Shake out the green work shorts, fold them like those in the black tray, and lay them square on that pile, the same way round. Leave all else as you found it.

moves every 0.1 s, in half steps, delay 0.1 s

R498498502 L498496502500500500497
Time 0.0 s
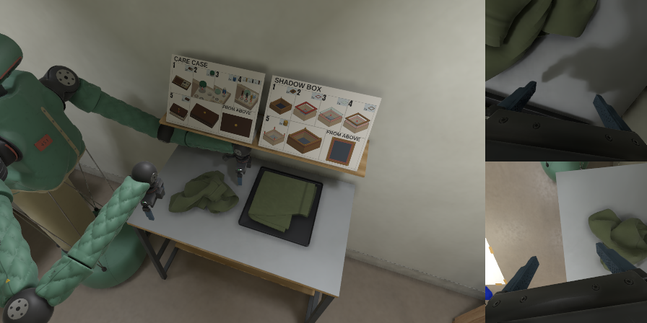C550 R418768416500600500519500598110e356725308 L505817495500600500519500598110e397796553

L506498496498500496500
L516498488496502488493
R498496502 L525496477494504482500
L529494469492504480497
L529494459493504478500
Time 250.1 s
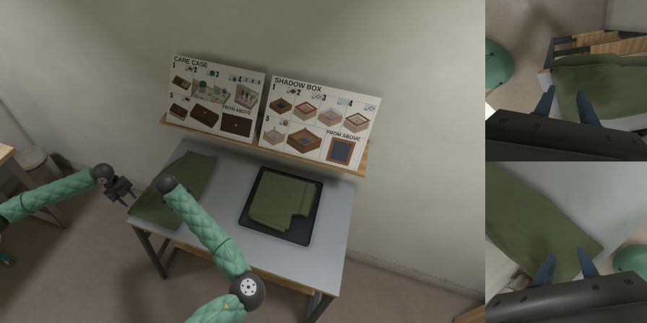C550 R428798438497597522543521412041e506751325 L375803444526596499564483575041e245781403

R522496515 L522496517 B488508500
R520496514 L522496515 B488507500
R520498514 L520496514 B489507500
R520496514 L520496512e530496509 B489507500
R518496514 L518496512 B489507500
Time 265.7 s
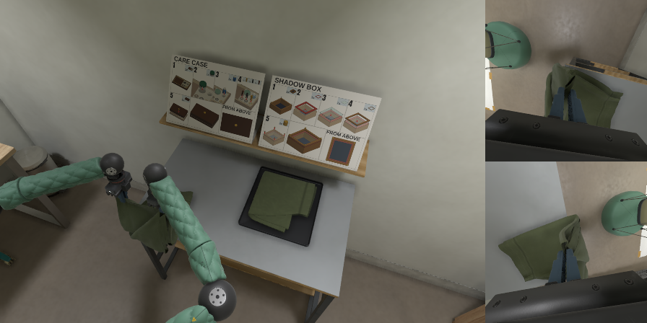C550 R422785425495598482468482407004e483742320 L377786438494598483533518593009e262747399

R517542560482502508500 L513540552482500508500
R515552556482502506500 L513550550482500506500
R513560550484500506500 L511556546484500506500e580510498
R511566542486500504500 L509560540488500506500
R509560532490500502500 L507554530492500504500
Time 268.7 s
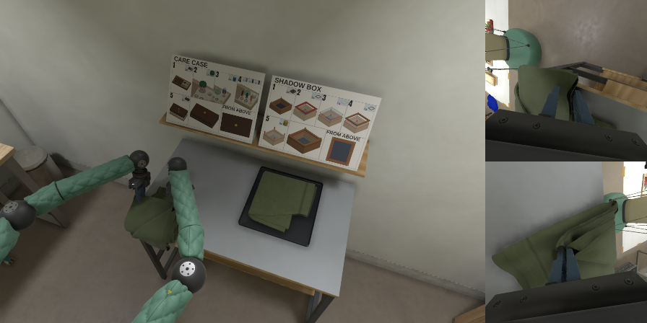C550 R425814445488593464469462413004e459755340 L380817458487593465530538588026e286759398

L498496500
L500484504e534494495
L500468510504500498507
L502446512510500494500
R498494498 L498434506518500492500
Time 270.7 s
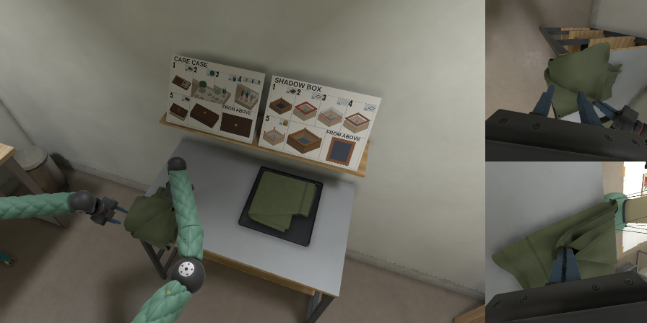C550 R425813445488593464469462413004e459756340 L373801419544587523548455575046e224760391

L515526440523514479500
L517528440523516479500
L517528444523514479503
L519530442521514478500
L517528446518514480500
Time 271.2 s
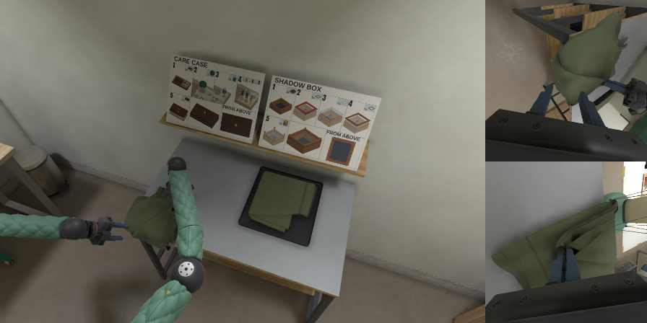C550 R425814445488593464469462413004e458756340 L378809403564570533546431557049e217772387

L513524458516512484500
L511516472512508490500
L506506484
L504500492
hold
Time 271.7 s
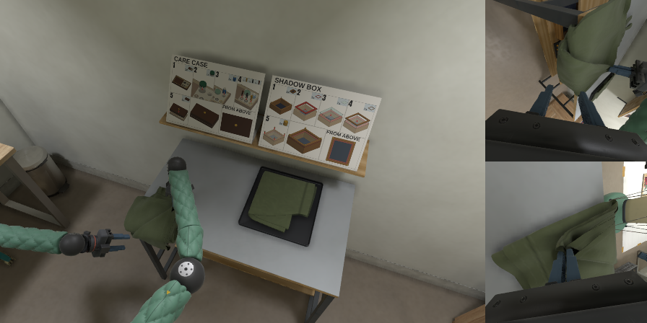C550 R425814445488593464469462413004e458756340 L379812398570563534544425550049e215779385

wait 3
R502496496
L504498498
hold
R502498496
hold
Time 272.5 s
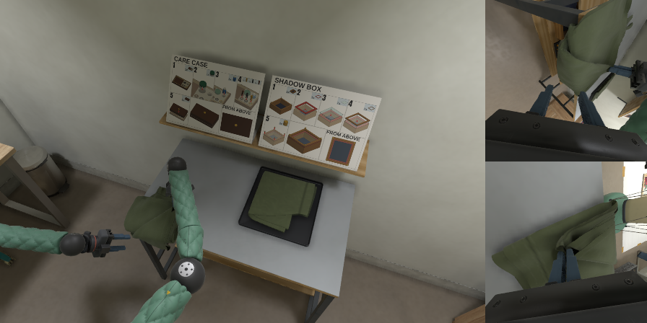C550 R425814445488593464469462413004e459756340 L380812398570563534544425550049e216780385

hold
L502502494496500494500
L504508492492500490503
L504516490486502484500
L508520488481502478505
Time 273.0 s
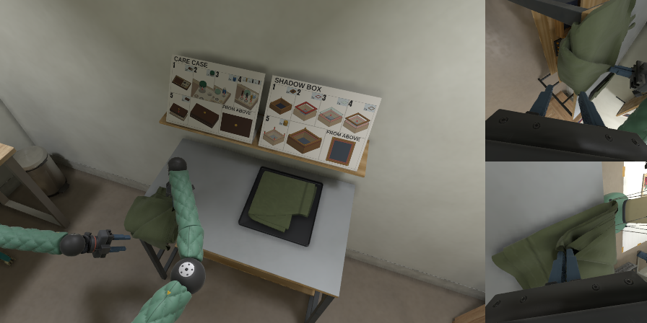C550 R425814445488593464469462413004e459756340 L380814397573561532540425552052e214783383

L508526486477502473500
L510526486477502471500
L510528486475502471500
L512528488475502471500
L512526488477502471500
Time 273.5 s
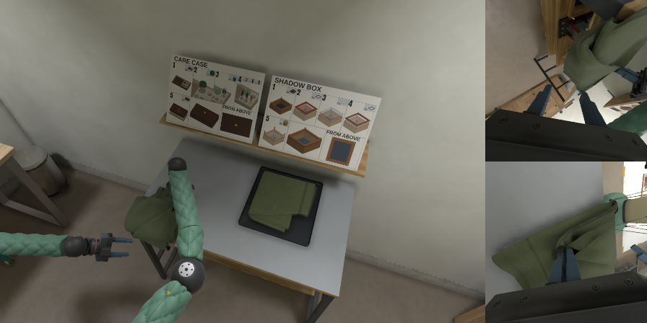C550 R425814445488593464469462413004e459756340 L382821395586548519524430568054e209795377

L512528488477502471504
L514528488475502471500
L514526488475502471500
L514526488477502471500
L514526490477502471500
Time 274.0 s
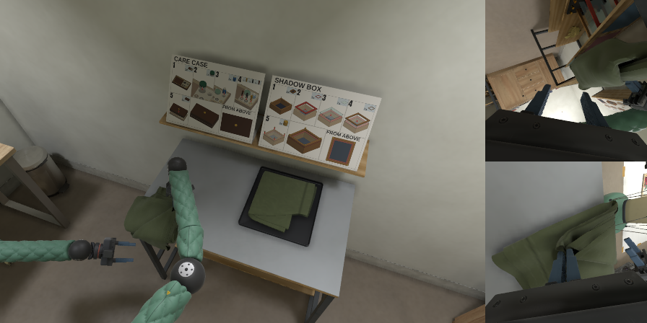C550 R425814445488593464469462413004e459756340 L385829392596528509509443581058e208805372

L514528488475502471500
L514526490475502473500
L516530490475502473500
L516528492475500473500
L518528492475502473500
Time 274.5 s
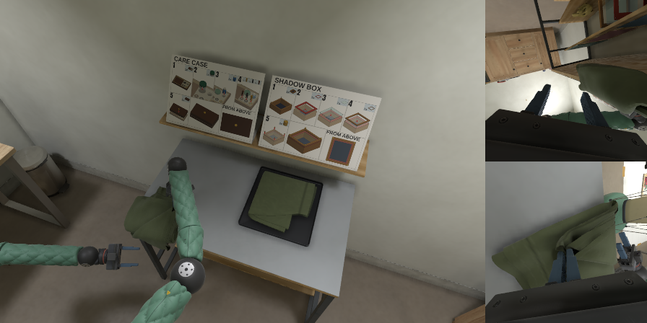C550 R425814445488593464469462413004e459756340 L389837391600502504497464593058e213803375

L518526494475502473500
L520524498475502471500
L522528501473502471500
L524524507475502471500
L524524509477500473500e560538503
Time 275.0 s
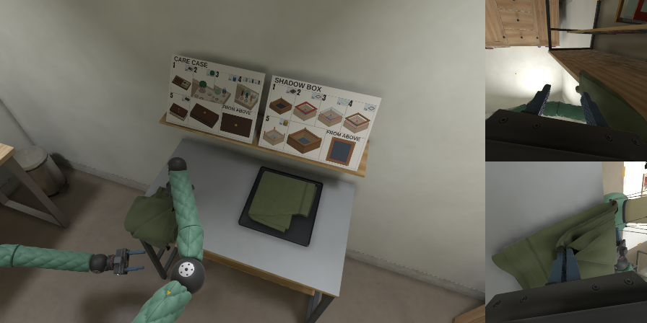C550 R425814445488593464469462413004e459756340 L394844392598478504493487599058e224810377

L526526511477500473500e562542499
L526522515475502471500
L526522517475502471500
L528524519475500471500
L528520521477500473500
